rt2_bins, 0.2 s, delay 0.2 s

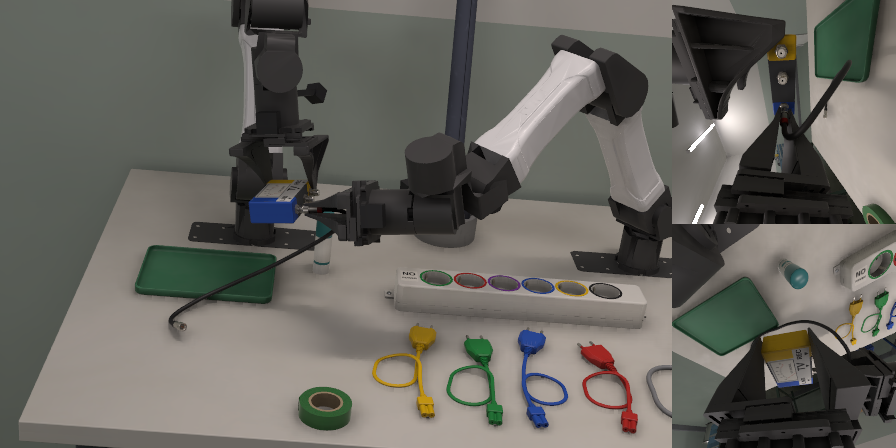R 192 -246 150, 20 14 -97, 23 95 19, 60. L 287 -215 157, -22 -96 -19, 32 12 -94, 10. Camera 1625 -232 762, -91 3 -42, 0 100 8

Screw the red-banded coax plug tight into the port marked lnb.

0 127 129 128 129 129 129 87 127 129 128 111 47 116 255
